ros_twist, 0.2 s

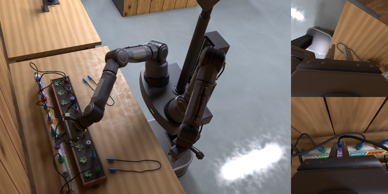R 726 148 164, 78 0 -63, 0 -100 0, 13. L 250 430 182, 0 0 -100, 94 33 0, 28. Base. Camera 767 863 1326, -35 -54 -76, -90 41 13

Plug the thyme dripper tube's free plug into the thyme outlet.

right_twist: {linear: {x: -0.003, y: -0.002, z: -0.047}, angular: {x: 0.00, y: 0.00, z: 0.00}}
right_gripper: {position: 0.000}
left_twist: {linear: {x: 0.000, y: 0.000, z: 0.000}, angular: {x: 0.00, y: 0.00, z: 0.00}}
left_gripper: {position: 0.028}
cmd_vel: {linear: {x: 0.000, y: 0.000}, angular: {z: 0.00}}
